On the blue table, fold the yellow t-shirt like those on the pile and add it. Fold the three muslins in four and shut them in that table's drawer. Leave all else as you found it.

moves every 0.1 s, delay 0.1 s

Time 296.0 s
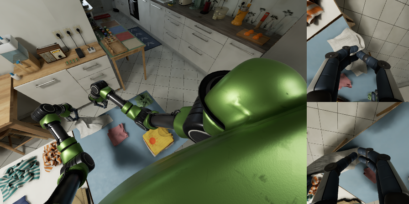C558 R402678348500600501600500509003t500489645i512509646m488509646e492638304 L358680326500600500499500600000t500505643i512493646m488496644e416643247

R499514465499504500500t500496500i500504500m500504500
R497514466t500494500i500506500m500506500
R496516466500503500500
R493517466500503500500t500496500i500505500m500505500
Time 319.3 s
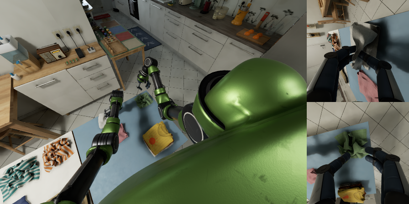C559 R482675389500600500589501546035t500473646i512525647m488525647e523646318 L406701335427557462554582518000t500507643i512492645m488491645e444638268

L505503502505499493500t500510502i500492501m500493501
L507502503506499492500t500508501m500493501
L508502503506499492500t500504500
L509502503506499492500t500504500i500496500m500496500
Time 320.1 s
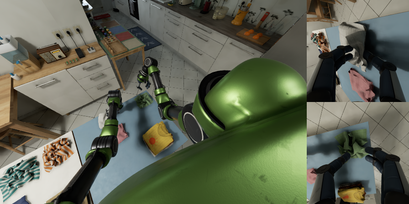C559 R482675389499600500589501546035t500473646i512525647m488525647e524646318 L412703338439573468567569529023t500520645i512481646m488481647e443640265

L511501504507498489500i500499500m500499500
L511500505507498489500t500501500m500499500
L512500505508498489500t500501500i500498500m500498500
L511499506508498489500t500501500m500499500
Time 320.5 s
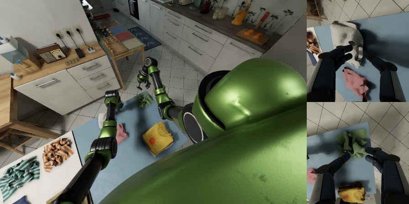C559 R482675389500600500589501546035t500473646i512525647m488525647e524646318 L415704340448581473573559535025t500522645i512480646m488480647e442642263

L510498505508498489500t500502500m500498500
L508494505508496488500t500501500i500499500m500499500
L506488505509494487500t500502500i500499500m500498500
L505478507510492486500t500501500i500499500m500499500
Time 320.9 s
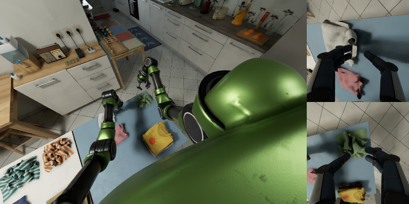C559 R482675389499600500589501546035t500473646i512525647m488525647e524646318 L419703343461590480579544543028t500523646i512478646m488478647e441643261

L503470508510492486500t500501500i500498500m500499500
L502464509510491486500t500501500m500499500
L501463508510491487500i500498500m500498500
L501466507510491486500t500501500
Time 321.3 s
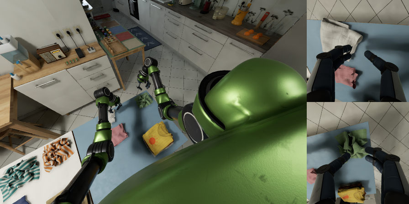C559 R482675389499600500589501546035t500473646i512525647m488525647e524646318 L421694346478597487580526554031t500525646i512476647m488477647e438644259

L501472505509492487500m500499500
L500481503506494491500
L500490501503497495500
hold
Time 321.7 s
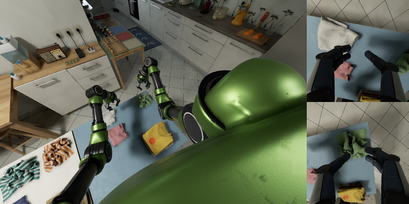C559 R482675389500600500589501546035t500473646i512525647m488525647e524646318 L421685348491599495577510563033t500525646i512475647m488475647e435645258

hold
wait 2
R500501498 L500502498
R500507498e499508501 L500508498e499508501
R500515499e499516501 L500516498e499517501
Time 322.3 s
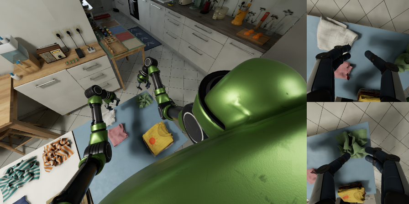C559 R482675389499600500589501546035t500473646i512525647m488525647e524646318 L421685349492600496577509563033t500525646i512475647m488475647e435644258

R500521499e499522502 L500521498e499522501
R500519499e499520502 L499519499e499520501
hold
hold
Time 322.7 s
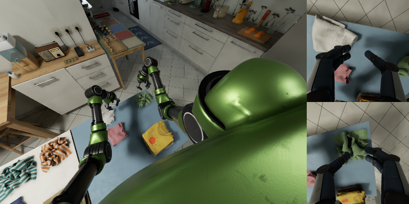C558 R476668395500600500589501546035t500473646i512525647m488525647e518638325 L416678355492600495577509563033t500525646i512475647m488475647e429637264

hold
hold
hold
L500500499
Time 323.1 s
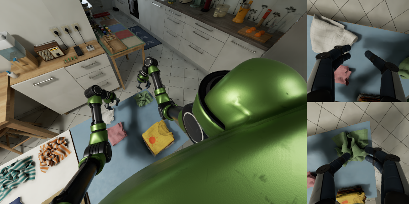C558 R477667392499600500589501546035t500473646i512525647m488525647e518638322 L416677352492600496577509563033t500525646i512475647m488475647e430637261

hold
B503500500
B512500500
B522500500
R498501502500501499500 B525500500
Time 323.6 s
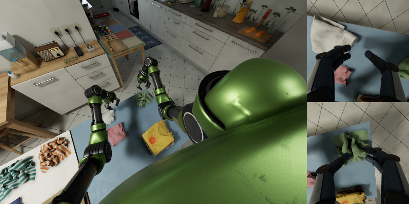C558 R480670394499600500588501547035t500473646i512525647m488525647e521641324 L419680353492600496577509563033t500525646i512475647m488475647e433640263

B519500500
hold
hold
hold
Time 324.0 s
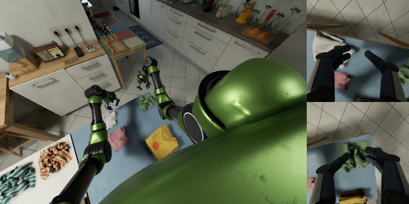C558 R481670393501600499589500545035t500473646i512525647m488525647e523639321 L420680353493600495578509562033t500525646i512475647m488475647e434638261

R502497495
hold
hold
hold
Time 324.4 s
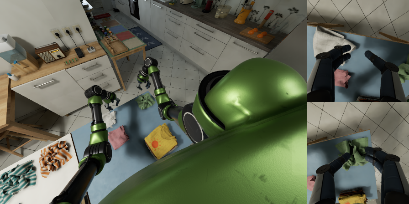C558 R481671392500600500588500547035t500473646i512525647m488525647e524642323 L422681351492600496576509564033t500525646i512475647m488475647e436641261

hold
hold
hold
hold
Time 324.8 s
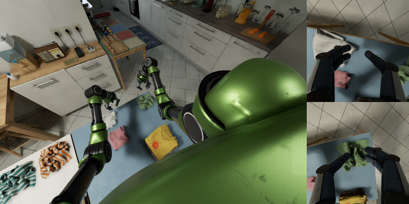C558 R485668394500600500589500546035t500473646i512525647m488525647e527639323 L425678354492600495577509563033t500525646i512475647m488475647e438638263

hold
hold
hold
hold
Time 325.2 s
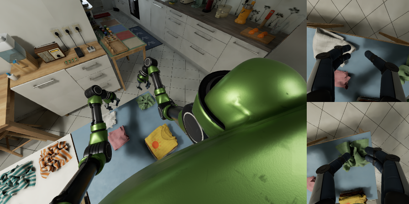C558 R485668394500600500589500546035t500473646i512525647m488525647e526639324 L424678354492600495577509563033t500525646i512475647m488475647e438638263

hold
hold
hold
R503504499500499500500 L504500501
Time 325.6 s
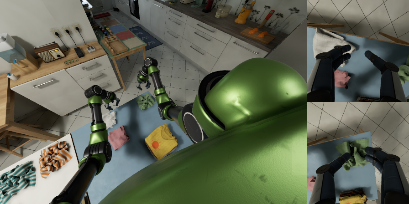C558 R485668394500600500589500546035t500473646i512525647m488525647e526639324 L424678354492600495577509563033t500525646i512475647m488475647e438638263

R506509500t500501500 L509500504501499499500
R510515501500498500500 L515500508501498499500
R512519502500498500500 L519500510501498498500t500501500
R513522503500497500500 L522500512501498498500
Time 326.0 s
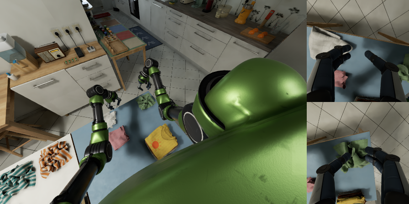C558 R487672395500600500588500547034t500474645i512525647m488525647e527639324 L428679356493600496576508564033t500525646i512475647m488475647e439637264

R513523503i500499500m500499500 L525500514501498498500
R511523502501497500500 L527500516501498499500
R508523501 L528500516501498499500
R505522500501498500500 L529500517502498499500
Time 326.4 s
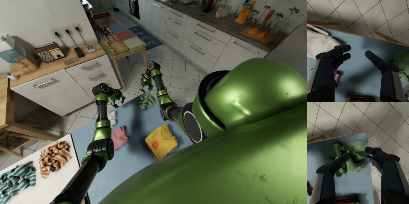C558 R491680396500600500587500550033t500474645i512525647m488525647e529640323 L436679361495600496575506566034t500526646i512475647m488475647e441636267

R502521499 L530501516502498498500
R501520498 L530501517502498498500
R500520498 L529501517501498498500
R500518499 L528501516501497498500
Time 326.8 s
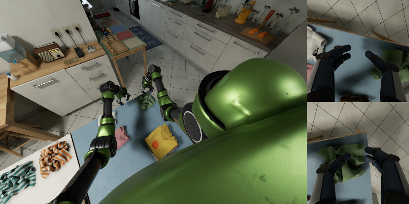C558 R492687396500600500586500551033t500474645i512524647m488524647e530641322 L445679367497600498574504568034t500526646i512475647m488475647e445634270

R500515499 L526500515
R500511499 L524500513502498498500
R500508498 L521499511502498499500i500499500m500499500
R500506498 L517499509502498498500
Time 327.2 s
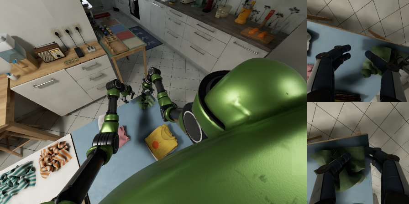C558 R492692396500600500586500551033t500474645i512524647m488524647e530641321 L454680372498600499572502569034t500526646i512475647m488475647e448631274

R499504499i500499500m500499500 L514499507501498499500
R498503498t500504499i500497499m500496499 L509500504
R497503498t500507498i500494498m500493498
R497503497t500510497i500492498m500491498
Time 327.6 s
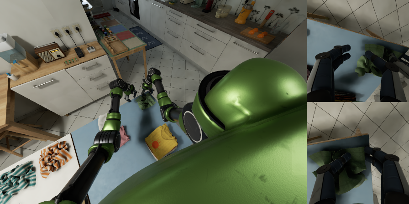C558 R491693396500600500586500551030t500476645i512523646m488523647e530641322 L458680375499600500571501571035t500526646i512475647m488475647e450629276

R497502497t500506499i500495499m500495499
R498501497t500506499i500494499m500494499
R498501497t500505499i500495499m500494499
R498501497t500505499i500495499m500494499
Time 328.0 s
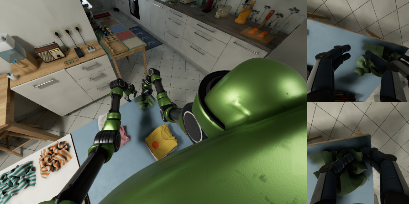C558 R490694396500600500586500551014t500485643i512515645m488516645e529641321 L459680375499600500571501571035t500526646i512475647m488475647e450629276

R498500497t500504499m500495499
R498500497t500503500i500497500m500496500
R498500497t500503500i500497500
R498499497i500497500m500497500
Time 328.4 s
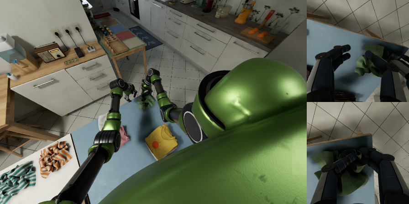C558 R490694395500600500586500551005t500489642i512512644m488511644e529642321 L459680375499600500570501571035t500526646i512475647m488475647e450629276

Rt500503500i500496500m500496500
R498500497t500503499
R498499498t500503499i500496499m500496499
R497499498t500503499i500496499m500497499
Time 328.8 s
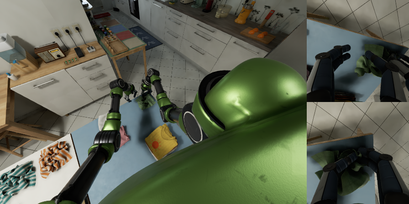C558 R489694395500600500586500551000t500492642i512509644m488508644e529642320 L459680375499600500571501571035t500526646i512475647m488475647e450629276

R498499498t500503500
R498499498m500498500
Rm500498500
Rt500503499i500496499m500497499
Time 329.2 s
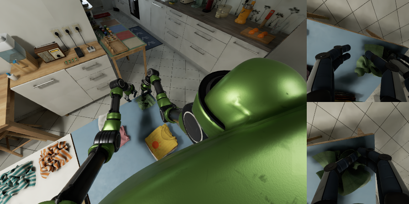C558 R489694395500600500586500551000t500493642i512508644m488507644e529642320 L459680375499600500570501571035t500526646i512475647m488475647e450629276

hold
Rm500497499
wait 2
R502497499t500504499 L502500500
R504495501m500497499 L504501502500499499500
R506493502i500496499 L508502503
R508491504m500496499 L510502504
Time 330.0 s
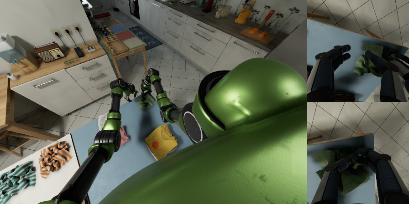C558 R489693395500600500586500551000t500494643i512507645m488507645e529642320 L459680376500600500570500571035t500526646i512475647m488475647e450629276

R509490504 L511503505
R510489505t500504498i500495498 L512504506
R509489505t500505498m500495498 L511503506501499500500
R509490504 L511503506
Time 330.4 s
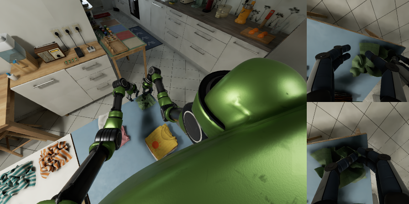C558 R492690397500600500586500551000t500494643i512507645m488506645e530641321 L463682378500600499570500572035t500526646i512475647m488475647e451627278

R507491503 L509502505
R506493502 L507502503
L505501501
hold
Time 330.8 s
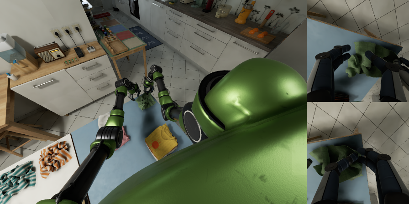C558 R495688398500600500586500551000t500494643i512507645m488506645e531641323 L466683380500600500569500572035t500526646i512475647m488475647e453625280

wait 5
L499498498
hold
hold
hold
L500503498500499500500
